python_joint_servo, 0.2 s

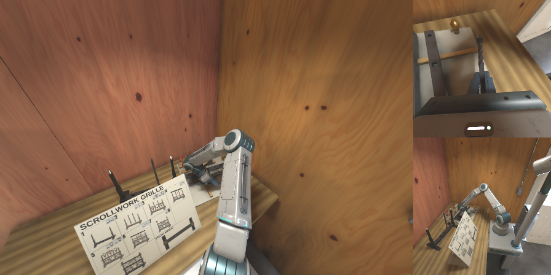R joints 53 59 47 106 -77 86 -35, 438 -278 84, -43 -53 -73, -89 41 22, 11. Torso joints 596. Base. Camera -3 98 789, 69 -48 -54, -57 -82 0
arm.servo_j([0.925, 1.026, 0.818, 1.842, -1.339, 1.500, -0.613])
arm.gripper.move(0.011)
torso.move(0.596)
base.move(0.000, 0.000, 0.000)

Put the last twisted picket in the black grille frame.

arm.servo_j([0.972, 0.966, 0.918, 1.797, -1.166, 1.494, -0.653])
arm.gripper.move(0.000)
